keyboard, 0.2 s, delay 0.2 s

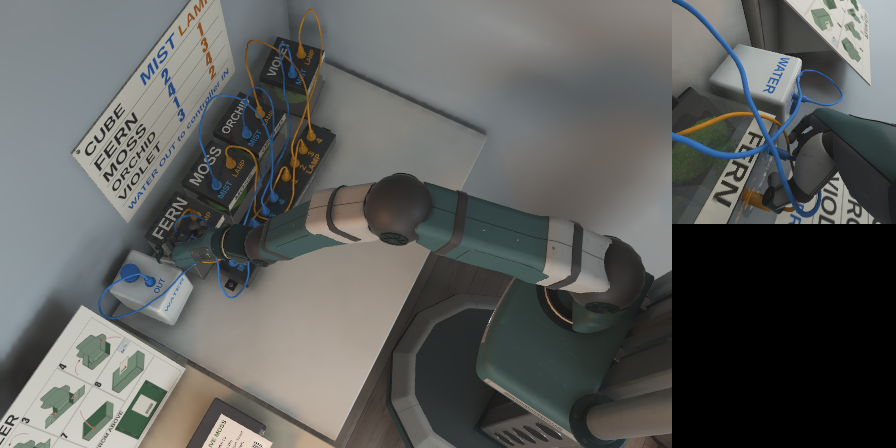R -309 1214 456, -52 51 68, -80 -2 -60, 33, tips 15 14 109, 15 80 111, 6 43 74. Base. Camera 1361, 1 93 37, 100 -2 0

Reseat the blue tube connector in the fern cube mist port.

> d6 r6 s7 q1
